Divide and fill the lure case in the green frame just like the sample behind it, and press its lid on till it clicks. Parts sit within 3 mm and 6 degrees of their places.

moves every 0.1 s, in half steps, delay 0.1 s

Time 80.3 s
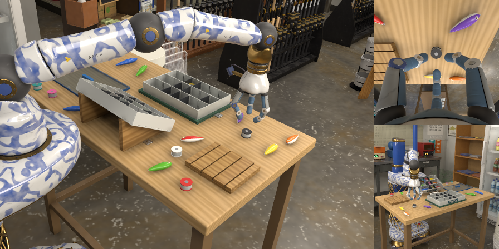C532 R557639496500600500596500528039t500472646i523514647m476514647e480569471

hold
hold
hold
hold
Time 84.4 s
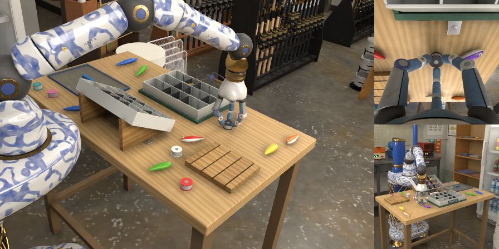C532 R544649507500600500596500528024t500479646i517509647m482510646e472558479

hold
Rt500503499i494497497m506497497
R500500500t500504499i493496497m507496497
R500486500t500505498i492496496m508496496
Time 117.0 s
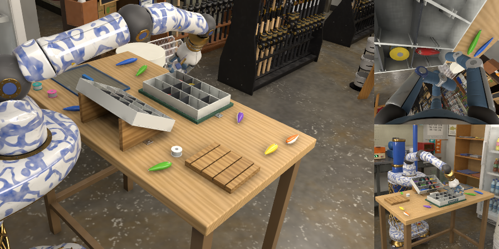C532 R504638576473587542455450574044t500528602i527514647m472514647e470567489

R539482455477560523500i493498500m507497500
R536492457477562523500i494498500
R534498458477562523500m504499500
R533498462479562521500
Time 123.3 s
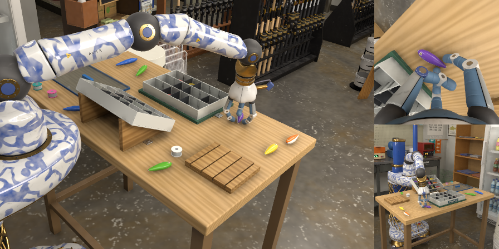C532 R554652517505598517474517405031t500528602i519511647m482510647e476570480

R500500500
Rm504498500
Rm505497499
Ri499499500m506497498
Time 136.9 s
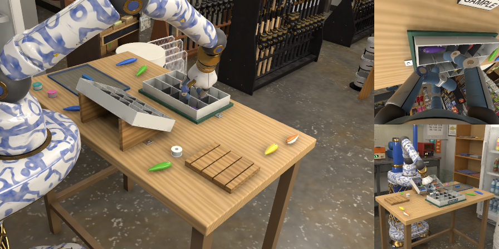C532 R519638521490592538474460588032t500529602i522510647m482509648e471540452

R537496465489568525500
R535500468489566523500m501500499
R535500468489566521500
R530500472491568523500
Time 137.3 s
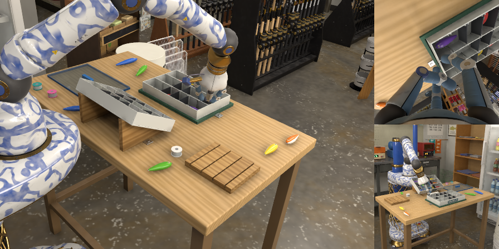C532 R528637513493593535532469589028t500529602i517509647m484509647e470540455

R528500472491568521500
R528500474491568521500
R528500474491568521500
R528500474491568519500
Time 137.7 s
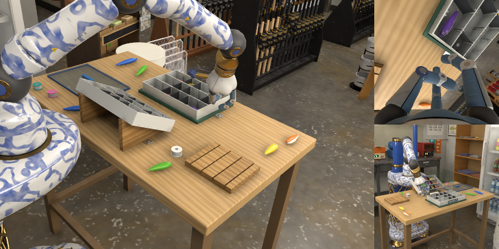C532 R534637508495595532576483563028t500528602i517509647m484509647e470541458

R528500474492568517500
R528500476494568517500
R526500475493568519500
R526500475494570517500
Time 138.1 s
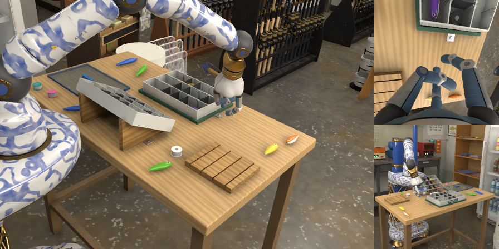C532 R540637502498596529598497518028t500529602i517509647m484509647e471542460

R525500477494570515500
R525500477494570515500
R526500475496570516500
R528500476496570516500
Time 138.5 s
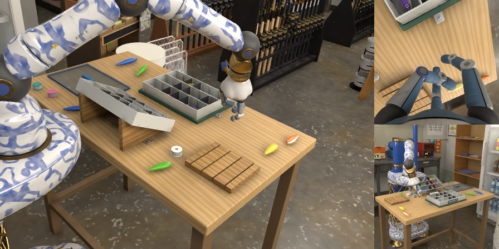C532 R545637498501597526596506473028t500528602i517509647m484509647e471544463

R526500475496568514500
R526500475496570512500
R526500475498570512500
R528500476498570512500
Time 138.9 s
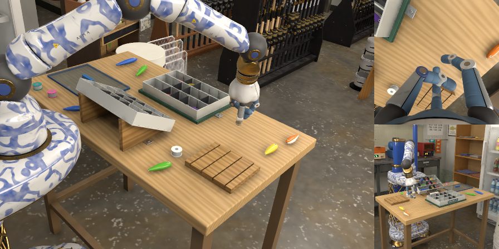C532 R551637491504597522564514425028t500529602i517509647m484509647e473547465

R530500474498572512500
R528500472498572512500
R528500472501570510500
R530500472501570510500
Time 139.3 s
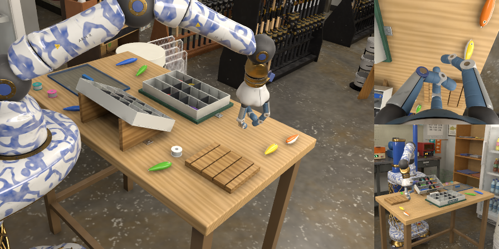C532 R557637485506598519516518403028t500529602i517509647m484509647e475552466

R532500472501572508500
R535502468501572508500
R535502466501572508500
R537508463503570506500
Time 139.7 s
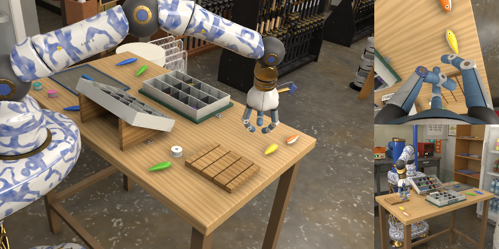C532 R565638478509598515464518408028t500529602i517509647m484509647e478559465

R539516465503568506500
R530528472501556504500
R519536482502540502500
R507522493502522500500
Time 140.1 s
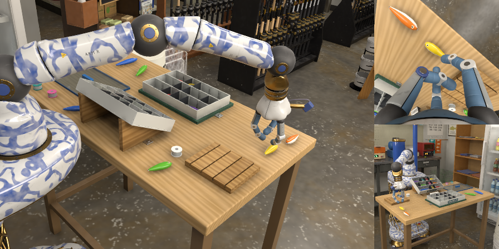C532 R570644473512598513433517428028t500529602i517509647m484509647e482568462

R502508498
hold
hold
Ri503502500m497502500
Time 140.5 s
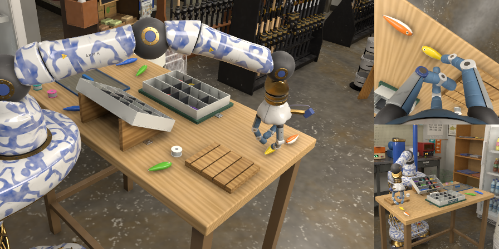C532 R570644473512598513432518429028t500528602i517509647m484509647e483568462

hold
Rm497502500
hold
hold
hold
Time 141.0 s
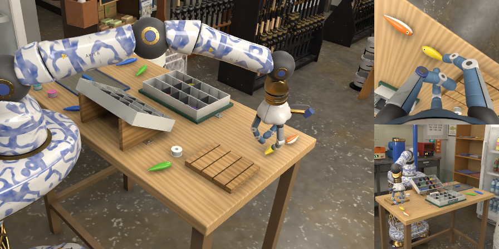C532 R570644473512598513432518429033t500529602i520511647m480511647e482568462

hold
hold
hold
R500516502500494500500
R501530504500490500500
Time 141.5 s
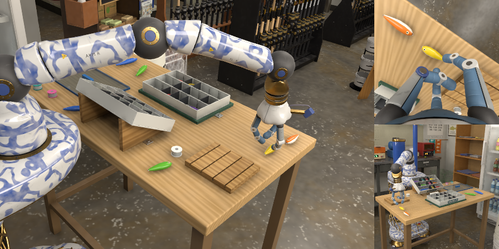C532 R570644473512598513432518428033t500529602i520511647m480511647e483569462

R502534502
R502530500
R500522498
R500516498
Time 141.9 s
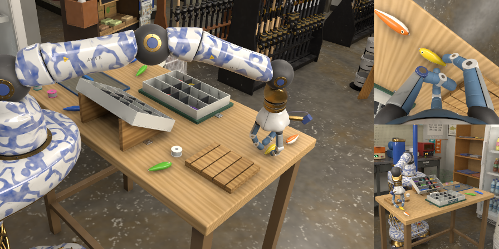C532 R571651474511598513435518426033t500529602i520511647m480511647e484573462

R500508500
Ri501502500
Ri501503501m500502501
hold
hold
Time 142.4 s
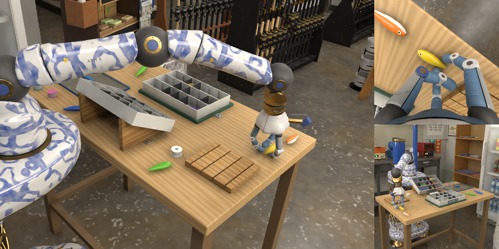C532 R571652474512598513435518426033t500529602i520511646m481511646e484573462

R498502500i501503501
R498500500i500503501
R500498502
Ri500499500m499500500
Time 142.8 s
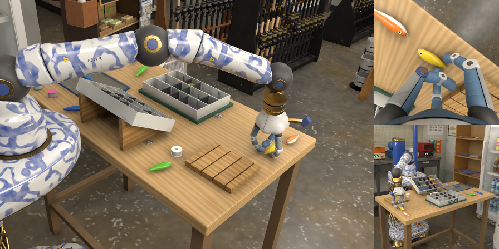C532 R571651474512598513435518426034t500529602i520513647m481512647e484573462

R500500500
Ri500496499
Ri500499500m503498501
Ri497499500
hold
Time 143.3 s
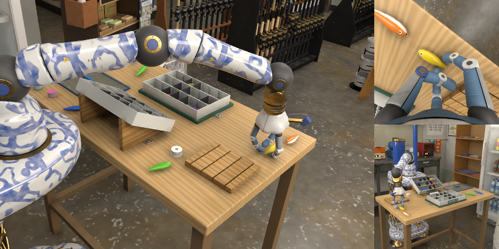C532 R570651474511598514435518426032t500528602i519510647m482511648e484573462

Rm503498501
Ri497499500m503498500
Ri497499500m503497499
Ri497498500
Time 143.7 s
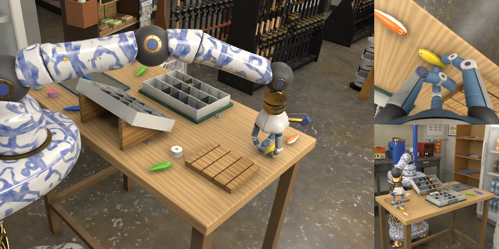C532 R570651474511598514435518426027t500529602i516509647m485508648e484573462

Ri497498500m502499500
Ri497498499
Ri496498499
Ri496498499m501499500
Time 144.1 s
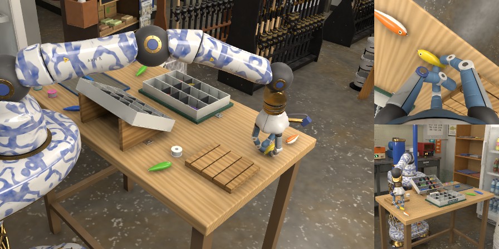C532 R570652474511598514435518426023t500528602i513507646m486507648e484573462

Ri497498500m502499500
Ri497498500
Ri496499499m502499499
R500496500i495499499m502499499
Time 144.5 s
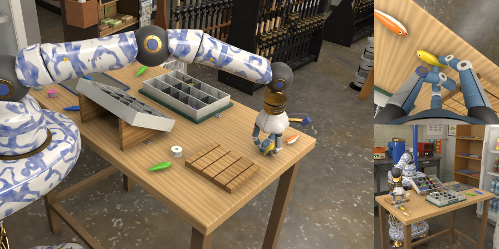C532 R570651474511598513435518426022t500529602i512506647m486506648e484573462

R500492500
R500478500t500499499i497499499m503499499
R498464502498496500500m504499499
R491446509498480498500
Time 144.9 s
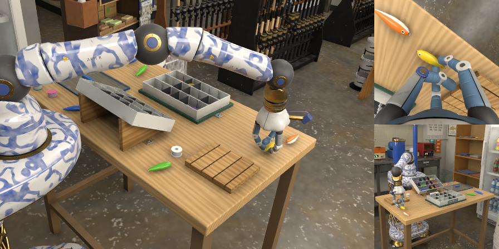C532 R570647474511598513436517425021t500528601i511505647m485506648e483571462

R479436519496460497500i497500499
R463438535497442495500
R449450549497432494500
R442466553495428493500
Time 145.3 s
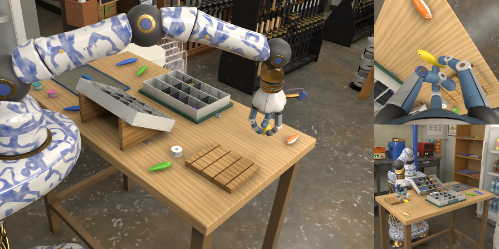C532 R562634482509598515476517404021t500527601i511506647m486506649e477557466

R442478553495426493500
R445486551497426494500
R447492549497426492500
R449496548499426492500
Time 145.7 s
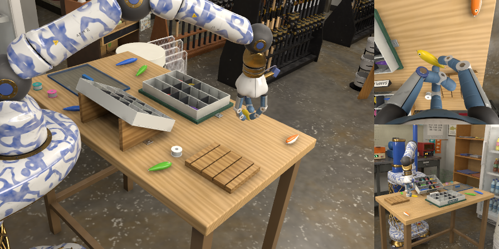C532 R550632493507598517530514406021t500528601i511506647m486506649e470546470

R451496546499426492500
R454498542499428492500
R456498542499428492500
R456500542499428492500
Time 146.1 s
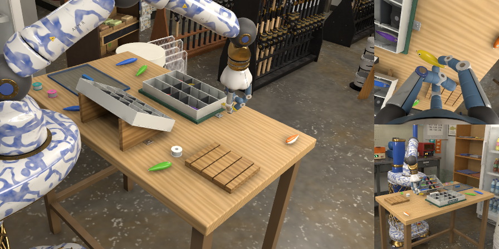C532 R540631503503598519575510435021t500527601i511506647m486506649e466540471

R456498542501426490500
R456500540502426488500
R456498540504428488500
R456500540503428490500
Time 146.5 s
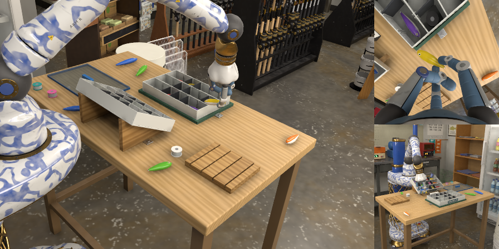C532 R532631510501598521597504477021t500528601i511506647m486506649e462536470

R458498539503428490500
R458500539504426488500
R456498538504426486500
R456498540504428486500
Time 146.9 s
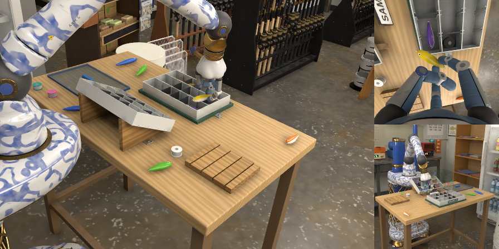C532 R522631519498597523595495531021t500528601i511506647m486506649e460534470

R458500541506428487500
R456500540506428487500
R456498542506428487500
R454498544508428487500
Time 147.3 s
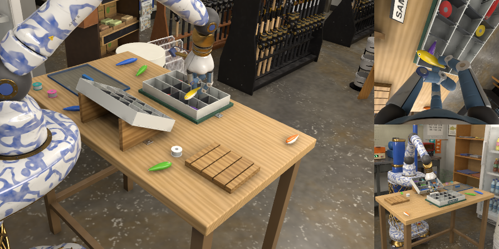C532 R513631528495597524565485574021t500527601i511506647m486506649e459532469

R454500544508428487500
R452500544508428485500
R449500546510428485500
R449498548510430485500
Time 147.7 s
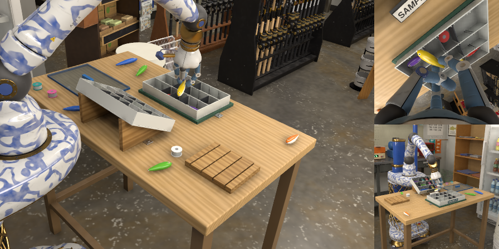C532 R503631538491596527516475595021t500528601i511506647m486506649e459532469

R447498549510430483500
R440500554510430483500
R438500558510430483500
R438500558510436485500
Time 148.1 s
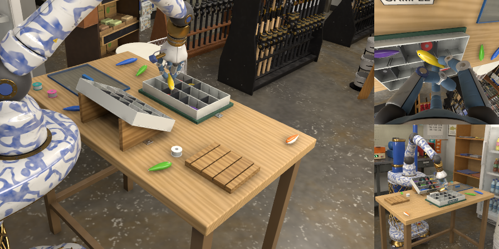C532 R490631549489595528464470588021t500527601i511506647m486506649e458533472

R442504555510446487500
R458514541507462491500
R477522523505476495500
R489518509
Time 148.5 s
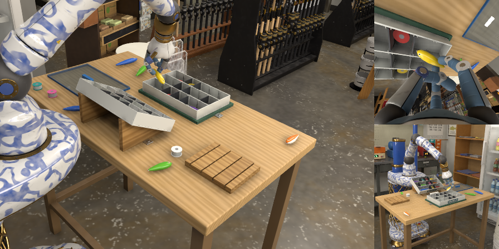C532 R481634558487595529437469571021t500528601i511506647m486506649e459535476

R496506501502498498500
hold
R502498498500500500500
hold
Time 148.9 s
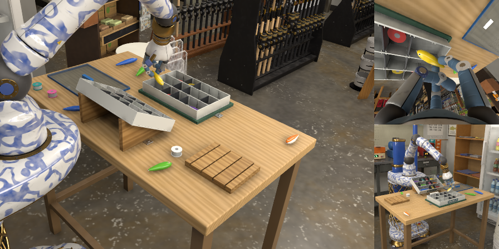C532 R481635558487595530436469570021t500527601i511506647m486506649e459535476

R500500500
R500502500
R502514498502504502500
R506528499503506505500
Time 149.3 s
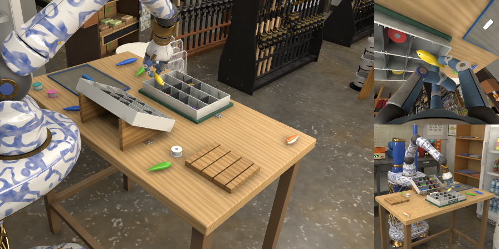C532 R481636558487594530437468571021t500528601i511506647m486506649e459536476

R506536499503504505500
R504534499
R503528496
R501522496
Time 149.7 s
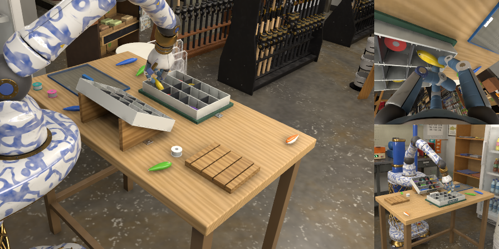C532 R482643558485594532439466571021t500528601i511506647m486506649e463540476

R500516498
R500508500
R502504500
Rt500500499
